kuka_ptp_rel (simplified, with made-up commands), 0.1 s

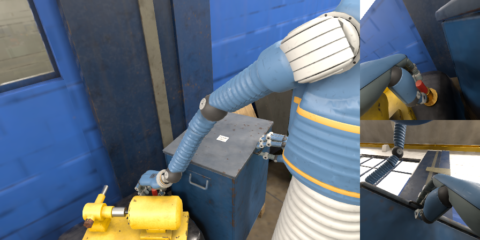R joints 31 14 39 53 -79 114 -23, 425 -81 839, 84 51 -17, 16 6 99, 26, tips 26 49 198, 37 101 200, 7 101 199, -22 102 194. L joints 57 -3 -38 46 19 28 41, 726 473 657, 20 2 -98, -89 -42 -19, 52, tips 26 -36 198, 37 -114 200, 7 -114 200, -22 -115 194. Torso joints 537. Camera -258 849 1702, 74 -46 -49, -58 -81 -11

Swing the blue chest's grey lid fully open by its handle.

R: PTP_REL {A1 0.08, A2 0.13, A3 0.05, A4 0.35, A5 -0.18, A6 0.01, A7 -0.23}
R: GRIP(17.2)
R: SET_thumb({thumb_x 0.0, thumb_y 2.7, thumb_z 0.0})
R: SET_index({index_x 0.0, index_y -3.1, index_z 0.0})
R: SET_middle({middle_x 0.0, middle_y -2.0, middle_z 0.0})
R: SET_ring({ring_x 0.0, ring_y -2.5, ring_z 0.0})
L: GRIP(35.1)
L: SET_thumb({thumb_x -0.1, thumb_y -6.0, thumb_z 0.0})
L: SET_index({index_x 0.0, index_y 6.0, index_z 0.0})
L: SET_middle({middle_x 0.0, middle_y 6.5, middle_z 0.0})
L: SET_ring({ring_x 0.0, ring_y 6.0, ring_z 0.0})
